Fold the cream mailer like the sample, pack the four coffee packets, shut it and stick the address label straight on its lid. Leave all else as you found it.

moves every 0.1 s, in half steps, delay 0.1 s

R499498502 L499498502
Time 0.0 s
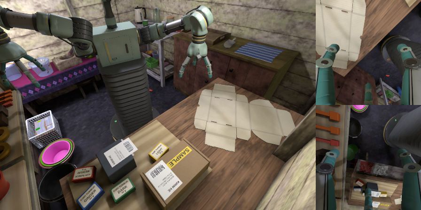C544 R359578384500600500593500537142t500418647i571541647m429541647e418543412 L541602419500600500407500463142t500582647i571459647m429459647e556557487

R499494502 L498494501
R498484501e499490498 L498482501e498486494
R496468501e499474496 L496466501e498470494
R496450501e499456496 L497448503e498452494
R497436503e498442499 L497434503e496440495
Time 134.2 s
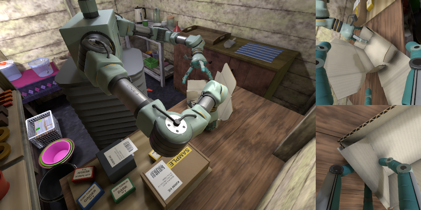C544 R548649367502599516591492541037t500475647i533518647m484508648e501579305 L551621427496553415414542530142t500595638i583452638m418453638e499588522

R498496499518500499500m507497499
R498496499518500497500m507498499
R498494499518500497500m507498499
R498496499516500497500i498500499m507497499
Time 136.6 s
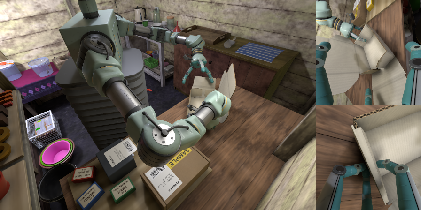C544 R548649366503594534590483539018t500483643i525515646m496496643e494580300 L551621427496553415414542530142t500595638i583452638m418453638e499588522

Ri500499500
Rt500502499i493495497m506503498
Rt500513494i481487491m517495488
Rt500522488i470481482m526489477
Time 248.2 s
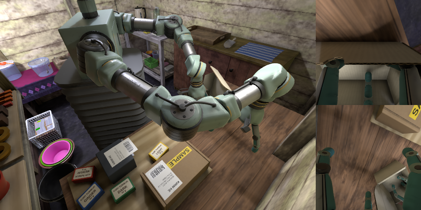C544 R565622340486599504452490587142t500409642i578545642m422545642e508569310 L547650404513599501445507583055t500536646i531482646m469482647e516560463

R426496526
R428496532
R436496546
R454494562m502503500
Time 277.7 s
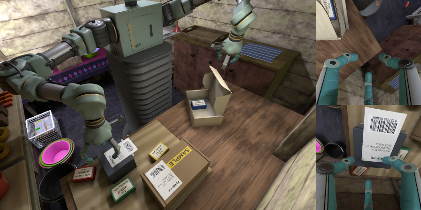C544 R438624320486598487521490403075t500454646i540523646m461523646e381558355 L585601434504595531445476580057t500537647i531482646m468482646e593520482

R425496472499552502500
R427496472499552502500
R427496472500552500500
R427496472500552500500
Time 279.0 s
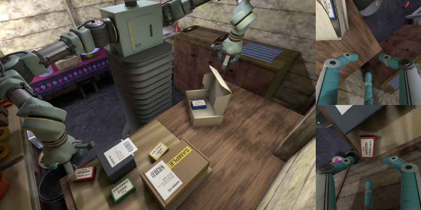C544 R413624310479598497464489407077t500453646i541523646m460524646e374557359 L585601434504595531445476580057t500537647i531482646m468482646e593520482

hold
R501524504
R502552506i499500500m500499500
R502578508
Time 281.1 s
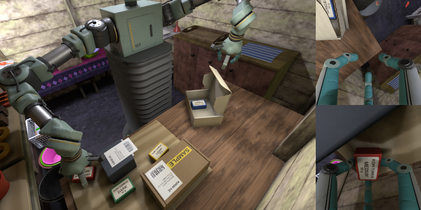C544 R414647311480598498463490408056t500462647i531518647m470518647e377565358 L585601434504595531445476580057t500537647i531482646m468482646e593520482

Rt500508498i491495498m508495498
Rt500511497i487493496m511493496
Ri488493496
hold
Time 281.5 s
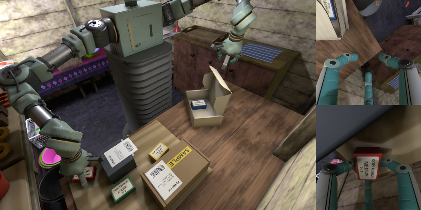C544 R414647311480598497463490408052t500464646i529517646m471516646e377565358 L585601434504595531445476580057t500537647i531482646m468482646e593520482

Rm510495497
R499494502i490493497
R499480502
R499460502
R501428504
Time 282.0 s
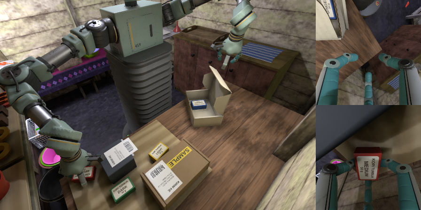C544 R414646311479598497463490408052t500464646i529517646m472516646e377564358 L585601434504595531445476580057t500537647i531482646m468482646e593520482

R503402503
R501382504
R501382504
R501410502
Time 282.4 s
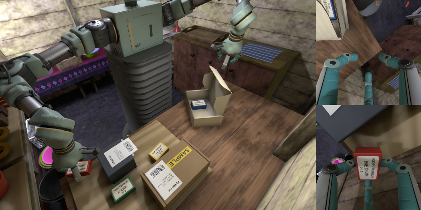C544 R414630311480598497463489408052t500464646i529517646m472516646e374559359 L585601434504595531445476580057t500537647i531482646m468482646e593520482

hold
hold
hold
hold
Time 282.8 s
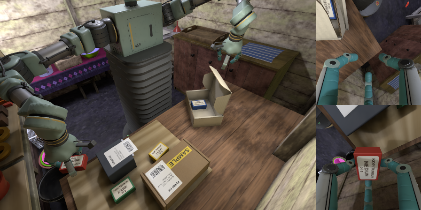C544 R414624311480598497463490408052t500464646i529517646m472516646e374558359 L585601434504595531445476580057t500537647i531482646m468482646e593520482

hold
Ri490492497
hold
R502496506
hold
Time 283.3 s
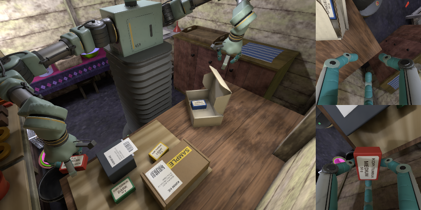C544 R414624311480598497463490408052t500464646i530517646m472517646e374558359 L585601434504595531445476580057t500537647i531482646m468482646e593520482

hold
hold
R522496512500484500500
R546496522500468500500
R568496532500454500500
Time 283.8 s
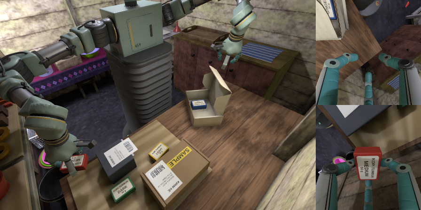C544 R415624311480598497466490407052t500464646i530517646m472517646e374558359 L585601434504595531445476580057t500537647i531482646m468482646e593520482

R575496534498448501500
R577496535500446500500
R575496536500446500500i489492496m509493497
R575496536500446500500
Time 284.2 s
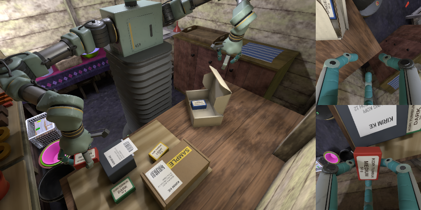C544 R427624316481598491493489401052t500464646i530517646m472516646e378558357 L585601434504595531445476580057t500537647i531482646m468482646e593520482

R575496534500446500500e536500479
R575496534500446500500
R575496534500446500500
R575496536500446500500
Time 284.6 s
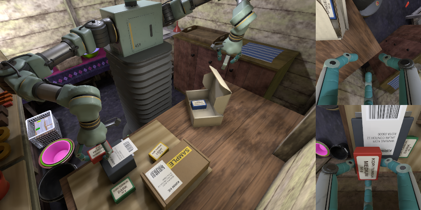C544 R438624321484598486522489403052t500464646i530517646m472516646e382559354 L585601434504595531445476580057t500537647i531482646m468482646e593520482

R575496536500446500500
R575496534500448500500
R575496534500448500500
R575498534500448500500
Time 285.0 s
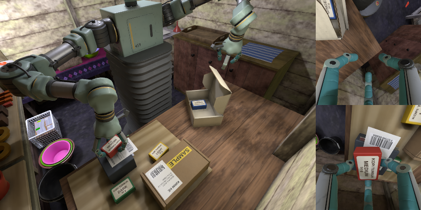C544 R450624326489598482549489414052t500464646i530517646m472516646e389560351 L585601434504595531445476580057t500537647i531482646m468482646e593520482

R575498534500446500500
R575498534499446498500
R572496533499446498500
R573496535500446500500
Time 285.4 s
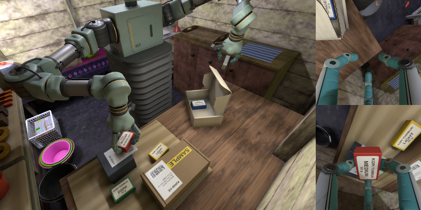C544 R462624331495598479572489431052t500464646i530517646m472516646e396561349 L585601434504595531445476580057t500537647i531482646m468482646e593520482

R575496534500446500500
R575496534500446500500
R575496534500446500500
R575498534500446500500
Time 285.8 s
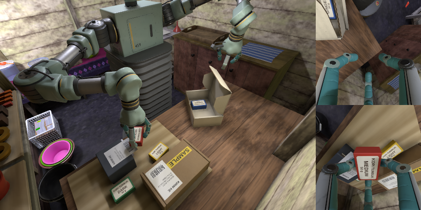C544 R474624336501598479589489455052t500464646i530517646m472516646e404563347 L585601434504595531445476580057t500537647i531482646m468482646e593520482

R572498533500446500500
R572498533500448500500
R572496533500448500500
R574496532500448500500
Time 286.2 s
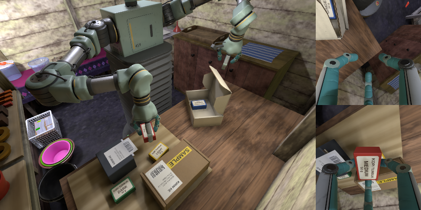C544 R486624341507598480598490482052t500464646i530517646m472516646e413565345 L585601434504595531445476580057t500537647i531482646m468482646e593520482

R572496531500448500500
R553496524499462498500
hold
hold
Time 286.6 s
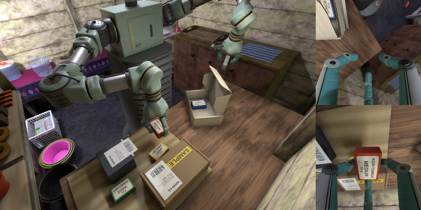C544 R496624346511598482599490508052t500464646i530517646m472516646e420567345 L585601434504595531445476580057t500537647i531482646m468482646e593520482

hold
hold
hold
hold
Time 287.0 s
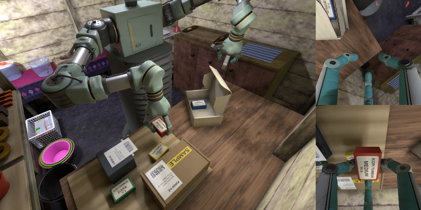C544 R497624346512598482599489509052t500464646i530517646m472516646e420567345 L585601434504595531445476580057t500537647i531482646m468482646e593520482

R498498501
hold
R496498499
R496498501
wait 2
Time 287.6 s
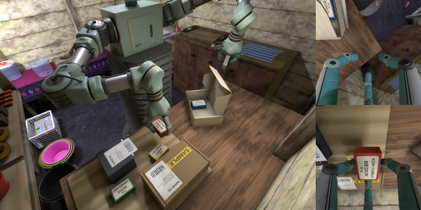C544 R497624346512598482599489509052t500464646i530517646m472516646e420567345 L585601434504595531445476580057t500537647i531482646m468482646e593520482

R521498515501484502500
R543498527501466502500i489491496m508495497
R564498541501452502500
R572498552500448500500
R574498559500446500500
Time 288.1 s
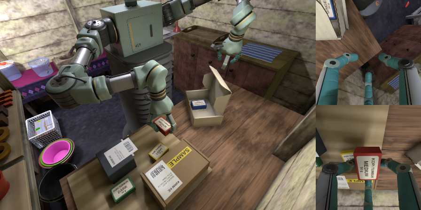C544 R503624350514598485596490526052t500464646i530517646m472516646e427569345 L585601434504595531445476580057t500537647i531482646m468482646e593520482

R574498566499446498500e574524509
R572498568500446500500e574524511
R572498568500446500500e575528515
R572498568500446500500e576524517
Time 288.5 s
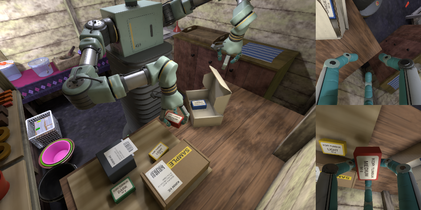C544 R515624360518598490585490552052t500464646i530516646m472516646e438572346 L585601435504595531445476580057t500537647i531482646m468482646e593520482

R572498568499446498500
R572500568499446498500
R572500568500448500500
R577500569500448500500
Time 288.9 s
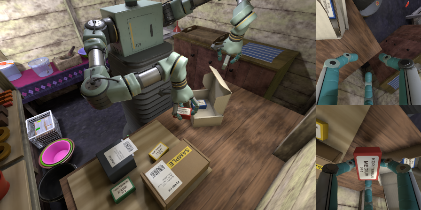C544 R526625370520598495566490575052t500464646i530516646m472516646e450575350 L585601435504595531445476580057t500537647i531482646m468482646e593520482

R585502569500454500500
R598504569499466498500
R606510569
R594528558e595530559
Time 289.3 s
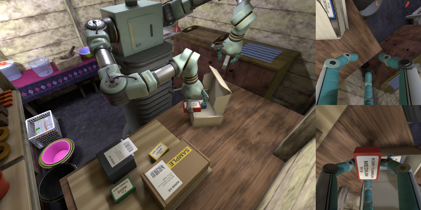C544 R540625381521598500546490588052t500464646i530516646m472516646e465576356 L585601435504595531445476580057t500537647i531482646m468482646e593520482

R573550543
R545574524
R524588512
R511592503
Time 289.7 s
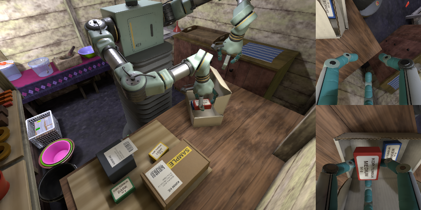C544 R552634388521598500545490589052t500464646i530516646m472516646e474584364 L585601435503595531445476580057t500537647i531482646m468482646e593520482

R506586500
R502568501500500500500
R501548502t500508498i491494497m505496498
R499526502t500503499i497498499m502499499
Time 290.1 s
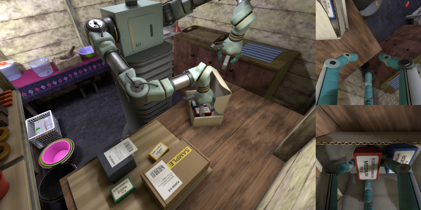C544 R554647388521598501545490589052t500464646i530516646m472516646e474591368 L585601435504595531445476580057t500537647i531482646m468482646e593520482

Rt500499500i501500500m499500500
Rt500498500i502501500m499501500
Rt500496500i503501500m498501500
Rt500496500i504502500m497502500
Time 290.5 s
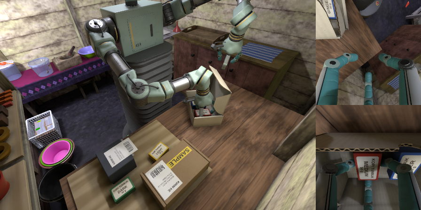C544 R554649388521598501545490589055t500462646i531518646m470517646e474592368 L585601435504595531445476580057t500537647i531482646m468482646e593520482

Rt500496500
Rt500496501i504502501
Rt500496501i505502501
Rt500495501
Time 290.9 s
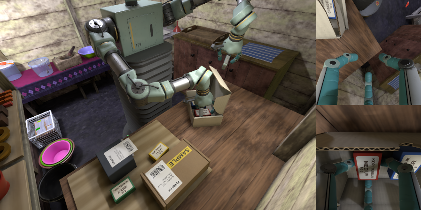C544 R554649388521598500545490589059t500461646i532518646m468518646e474592368 L585601435504595531445476580057t500537647i531482646m468482646e593520482

hold
Rt500495501i505503501
Ri505503501
Rt500495501i505503501
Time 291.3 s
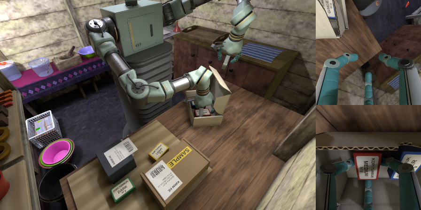C544 R554649388521598500545490589061t500459646i533518646m468518646e474592368 L585601435504595531445476580057t500537647i531482646m468482646e593520482

hold
hold
R496476499
R493450498m499501500
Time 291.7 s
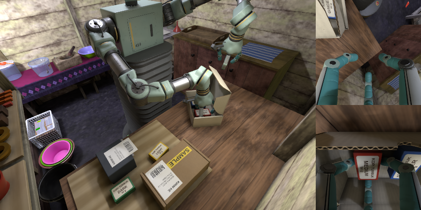C544 R554649388521598500545490589062t500459646i534519646m468518646e474592368 L585601435504595531445476580057t500537647i531482646m468482646e593520482

R489418497
R477400494t500502500m497502500
R456398486i499500500
R434408474t500501500i501501500m496503501
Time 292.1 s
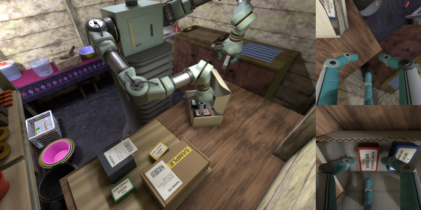C544 R552638388521598500545490589068t500456647i538521647m466520646e473584363 L585601435503595531445476580057t500537647i531482646m468482646e593520482

R411428451e425460443
R397448435502496499500t500498500i502502500m496502501e401474442
R392466417501488502500m497501500e391492449
R394478404501478502500t500497500i503502500m496502500
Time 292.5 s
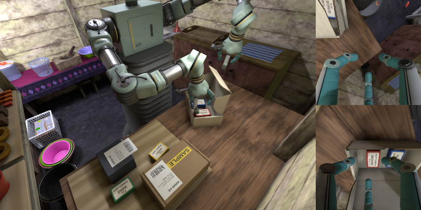C544 R540627380521598501544490589072t500456647i539522647m462522647e459578354 L585601435503595531445476580057t500537647i531482646m468482646e593520482

R400486394499470502500t500497500
R406492386497466503500t500496500i503502500m497502500
R407494384496464501500
R407496384496464501500t500497500i503502500m497502500
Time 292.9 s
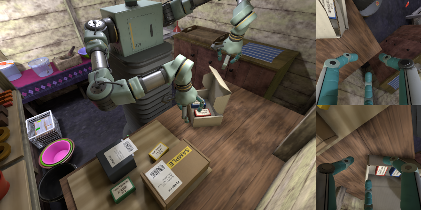C544 R524625363520598503530491595080t500452647i541524647m459524647e442578349 L585601435504595531445476580057t500537647i531482646m468482646e593520483

R405496384496462501500
R404498387496460501500t500497500i503502500m497502500
R402500387494458502500
R399502390494458502500t500496500i503502500m497502500e435508500
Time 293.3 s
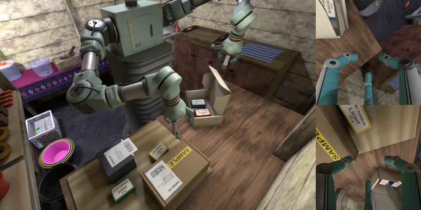C544 R510625345518598505510493599086t500449647i544526647m456526647e428578347 L585601435504595531445476580057t500537647i531482646m468482646e593520482

R399500392494458502500
R397500393495458504500t500496500i504502500m496502500
R397500393495456504500i503501500
R399500392494456502500t500497500i503502500m497502500
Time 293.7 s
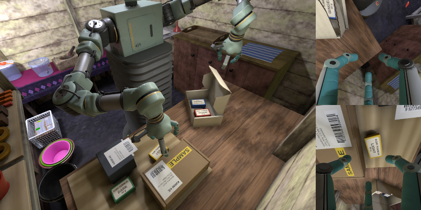C544 R495625327516598507488495599094t500445647i547528647m453528647e419578347 L585601434504595531445476580057t500537647i531482646m468482646e593520483

R397502393494456502500i502501500m498501500
R400502394494456502500t500497500i503502500m497502500
R397502393494456502500
R400500394494456502500t500496500i503502500m497502500
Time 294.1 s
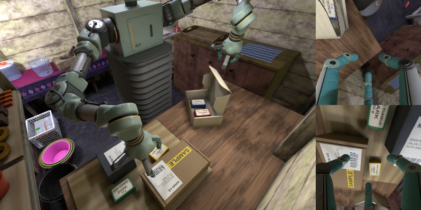C544 R479626310513599508465497594100t500442647i550529647m450529647e415577347 L585601434504595531445476580057t500537647i531482646m468482646e593520482

R400500394494456502500
R404500401494458502500
R429500429495470504500i501500500
R460498462496482501500
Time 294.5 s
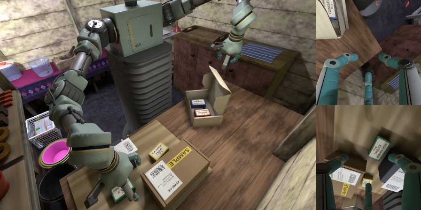C544 R464627293511599509444499583105t500439647i552531647m448531647e418575346 L585601434504595531445476580057t500537647i531482646m468482646e593520482

hold
hold
hold
R499496504
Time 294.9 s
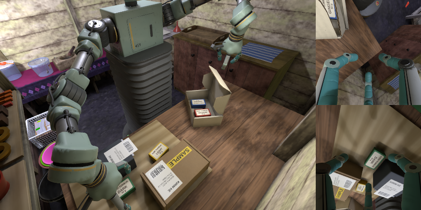C544 R460627289510599508440500580106t500439647i553530647m448531647e419574346 L585601434504595531445476580057t500537647i531482646m468482646e593520482

hold
hold
R500496506
hold
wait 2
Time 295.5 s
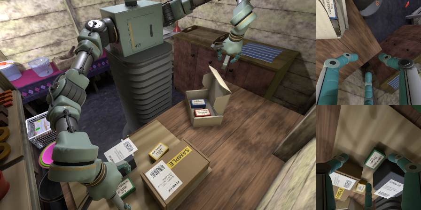C544 R460627290510599508440500580106t500439647i553530647m448531647e419574346 L585601434504595531445476580057t500537647i531482646m468482646e593520482

R500520508
R503544510
R504566513
R504572513499500502500t500501500i499500500
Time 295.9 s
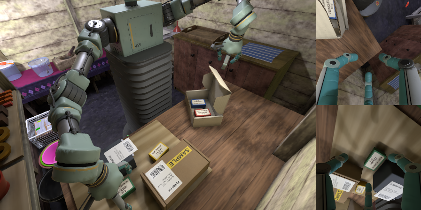C544 R461632290510599508440500580106t500439647i553530647m448531647e419577347 L585601434504595531445476580057t500537647i531482646m468482646e593520482

R503566512m500499500
R502558508i499500500m499500500
R500550506t500504500i495497500m504497500
R499542504t500501500i499499500m501499500
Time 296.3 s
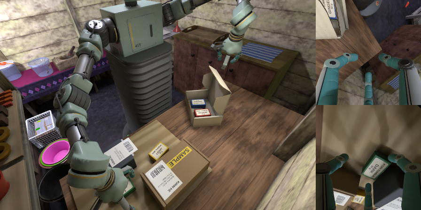C544 R461642291509599508440499580103t500440647i551530647m448530647e420582348 L585601434504595531445476580057t500537647i531482646m468482646e593520482

R499528504t500504500i496497500m505497500
R499514504t500499500i502501500m499501500
hold
Rt500502500i497498500m503499500
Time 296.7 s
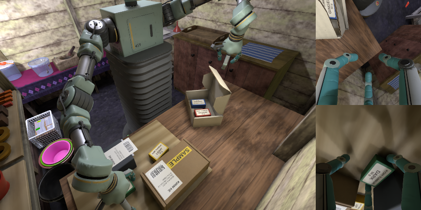C544 R461647291509599507440499580100t500441647i550529647m450529647e421584349 L585601434504595531445476580057t500537647i531482646m468482646e593520482

Rt500505500
hold
Rt500504500i496498500m504498500
Ri496498500m499500500
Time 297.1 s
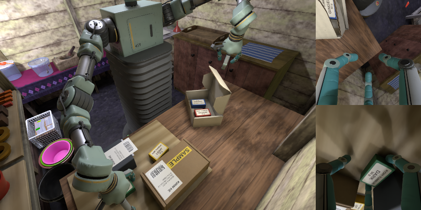C544 R461647291509599507440499580092t500447647i547527647m453527647e421584349 L585601434504595531445476580057t500537647i531482646m468482646e593520482

Ri500501500m499500500
Rt500502500i501501500
Rt500503500i501501500m500501500
Rt500504500
Rt500504500
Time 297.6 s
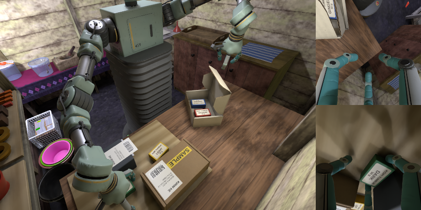C544 R461647291509599507440499580091t500449647i547527647m451528647e421584349 L585601434504595531445476580057t500537647i531482646m468482646e593520482

Rt500504500
Rt500505500
Rt500505500
Rt500505500
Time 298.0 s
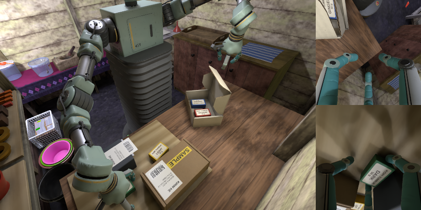C544 R461647291509599507440499580088t500455647i547527647m451528647e421584349 L585601434504595531445476580057t500537647i531482646m468482646e593520482

Rt500505500
Rt500506500
Rt500506500
Rt500506500
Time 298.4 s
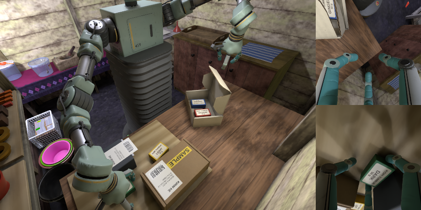C544 R461647291509599507440499580083t500461647i547527647m451528647e421584349 L585601434504595531445476580057t500537647i531482646m468482646e593520482

Rt500506500
Rt500506500
Rt500506500
Rt500506500
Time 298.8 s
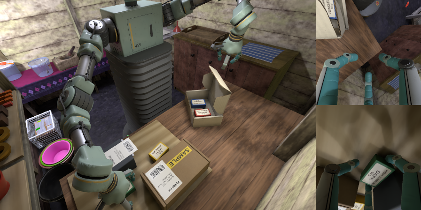C544 R461647291509599507440499580078t500469647i547527647m451528647e421584349 L585601434504595531445476580057t500537647i531482646m468482646e593520482

Rt500506500
Rt500506500
Rt500506500
Rt500506500
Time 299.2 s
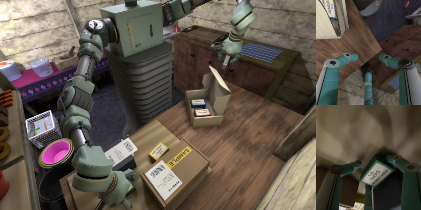C544 R461647291509599507440499580073t500476647i547527647m451528647e421584349 L585601434504595531445476580057t500537647i531482646m468482646e593520482

Rt500506500
Rt500506500
Rt500506500
Rt500506500
